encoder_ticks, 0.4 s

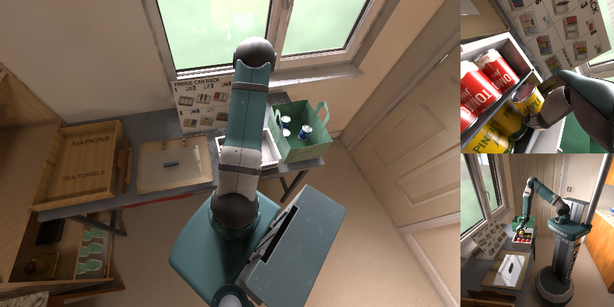R joints 61 50 122 -22 -28, 277 -400 909, -28 -8 -96, 77 -62 -17, 47, tips 16 14 124, 22 75 125, 4 76 126. Torso joints 805. Base. Head -52 58. Camera -18 118 1742, 32 -42 -85, -79 -61 0
2744,2620,3435,1795,1730,47,16,14,124,22,75,125,4,76,126,805,0,0,2048,1455,2709

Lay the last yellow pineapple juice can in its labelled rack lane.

2741,2700,3506,1458,1746,33,16,22,123,21,70,124,4,73,125,805,0,0,2048,1455,2709
